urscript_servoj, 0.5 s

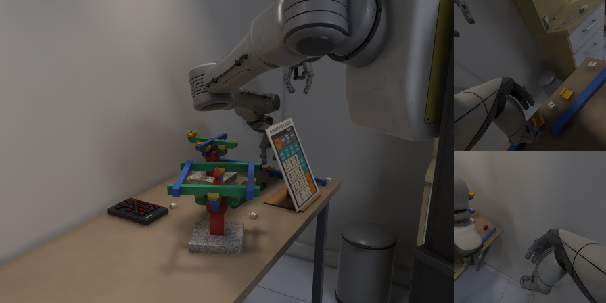R joints 53 45 -35 89 60 -71 10, 771 -243 1044, 0 1 -100, 86 51 0, 36, tips 14 25 134, 25 76 136, 7 76 136, -11 43 71. L joints 64 18 -76 68 77 -40 -13, 694 -82 827, -1 0 -100, -33 94 0, 47, tips 13 -19 134, 26 -82 135, 7 -82 135, -11 -44 71. Torso joints 791. Base. Camera -507 711 1288, 85 -44 -29, -46 -89 0
servoj([0.9214, 0.7816, -0.6108, 1.5521, 1.0493, -1.2437, 0.1726]) # right
rq_move(168) # right
set_thumb([0.014, 0.025, 0.134]) # right
set_index([0.025, 0.076, 0.136]) # right
set_middle([0.007, 0.076, 0.136]) # right
set_ring([-0.011, 0.043, 0.071]) # right
servoj([1.1211, 0.3226, -1.3260, 1.1828, 1.3521, -0.6955, -0.2264]) # left
rq_move(140) # left
set_thumb([0.013, -0.019, 0.134]) # left
set_index([0.026, -0.082, 0.135]) # left
set_middle([0.007, -0.082, 0.135]) # left
set_ring([-0.011, -0.044, 0.071]) # left
set_torso([0.791])
set_base([0.000, 0.000, 0.0000])

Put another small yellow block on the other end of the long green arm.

servoj([0.9220, 0.7803, -0.6123, 1.5516, 1.0476, -1.2446, 0.1739]) # right
rq_move(167) # right
set_index([0.025, 0.077, 0.136]) # right
servoj([1.1138, 0.3150, -1.3313, 1.1691, 1.3389, -0.6842, -0.2287]) # left
set_thumb([0.013, -0.020, 0.134]) # left
set_base([0.000, 0.000, -0.0002])
